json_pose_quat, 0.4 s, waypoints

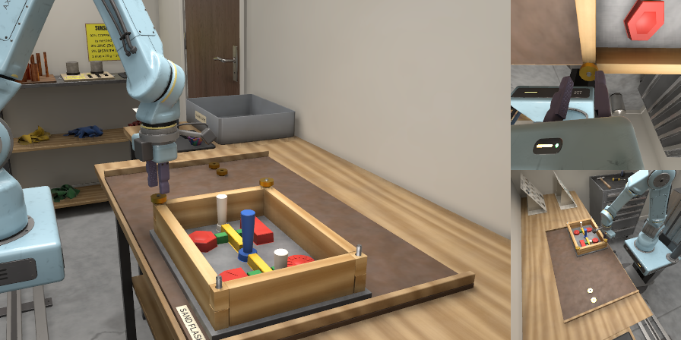R 367 -117 120, 1 1 -100, 22 -97 -1, 35. Base. Camera 161 -979 445, 39 86 -32, 91 -41 1
{"arm": {"position": [0.367, -0.117, 0.120], "rotation": [0.003, -0.994, -0.113, -0.007], "gripper": 0.035}, "base": [0.000, 0.000, 0.000]}

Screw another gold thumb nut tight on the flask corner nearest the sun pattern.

{"arm": {"position": [0.465, 0.002, 0.112], "rotation": [0.004, -0.977, -0.215, -0.001]}}
